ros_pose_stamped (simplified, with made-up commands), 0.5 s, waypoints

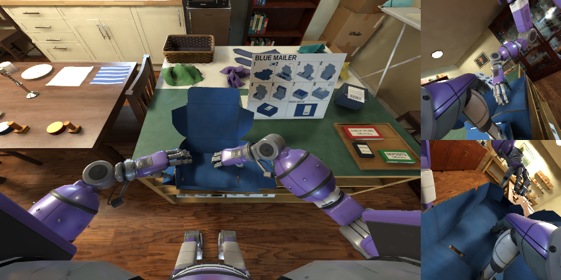R 334 -75 15, 15 2 -99, 3 100 3, 96, tips 15 -12 123, 21 101 126, 4 106 125, -13 107 122. L 290 118 93, 22 -53 -82, -31 76 -57, 96, tips 16 9 124, 21 -105 124, 4 -106 126, -13 -107 122. Base. Head 0 57. Camera 99 1 578, 54 0 -84, 0 -100 0
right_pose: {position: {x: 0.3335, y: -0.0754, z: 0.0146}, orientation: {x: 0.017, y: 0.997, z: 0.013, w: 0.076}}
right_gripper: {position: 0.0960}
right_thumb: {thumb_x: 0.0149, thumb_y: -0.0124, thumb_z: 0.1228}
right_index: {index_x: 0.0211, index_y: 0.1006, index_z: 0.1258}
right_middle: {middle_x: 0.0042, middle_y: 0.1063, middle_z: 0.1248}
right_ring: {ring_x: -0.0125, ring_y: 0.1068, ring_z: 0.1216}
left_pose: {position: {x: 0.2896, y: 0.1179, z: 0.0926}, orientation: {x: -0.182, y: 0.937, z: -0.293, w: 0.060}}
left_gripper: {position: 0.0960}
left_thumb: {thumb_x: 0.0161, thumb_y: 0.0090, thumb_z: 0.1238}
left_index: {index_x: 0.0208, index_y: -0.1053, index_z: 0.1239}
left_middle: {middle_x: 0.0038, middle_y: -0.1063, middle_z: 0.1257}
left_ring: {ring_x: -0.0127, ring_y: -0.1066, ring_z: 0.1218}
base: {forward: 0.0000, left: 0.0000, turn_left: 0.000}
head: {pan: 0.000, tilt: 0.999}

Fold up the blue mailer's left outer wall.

right_pose: {position: {x: 0.3291, y: -0.0772, z: 0.0006}, orientation: {x: 0.011, y: 0.997, z: 0.014, w: 0.069}}
right_gripper: {position: 0.0855}
right_thumb: {thumb_x: 0.0180, thumb_y: -0.0034, thumb_z: 0.1259}
right_index: {index_x: 0.0240, index_y: 0.0976, index_z: 0.1267}
right_middle: {middle_x: 0.0043, middle_y: 0.1063, middle_z: 0.1257}
right_ring: {ring_x: -0.0126, ring_y: 0.1067, ring_z: 0.1216}
left_pose: {position: {x: 0.2901, y: 0.1172, z: 0.0921}, orientation: {x: -0.183, y: 0.936, z: -0.295, w: 0.059}}
left_thumb: {thumb_x: 0.0171, thumb_y: 0.0080, thumb_z: 0.1238}
left_middle: {middle_x: 0.0038, middle_y: -0.1065, middle_z: 0.1256}
base: {forward: -0.0001, left: 0.0001, turn_left: 0.000}
